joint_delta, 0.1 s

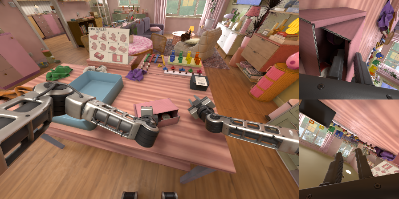R joints 45 59 -82 110 -26 -51 58, 535 -254 905, 95 2 -30, -22 72 -66, 25. L joints 75 14 -111 116 14 -97 24, 431 13 908, 81 3 -58, 58 2 82, 20. Torso joints 441. Base. Head 0 45. Camera 121 0 1317, 71 0 -71, 0 -100 0

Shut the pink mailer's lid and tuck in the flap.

R569501474401558595357505 L502519548497602538455521 B500500500 E500500
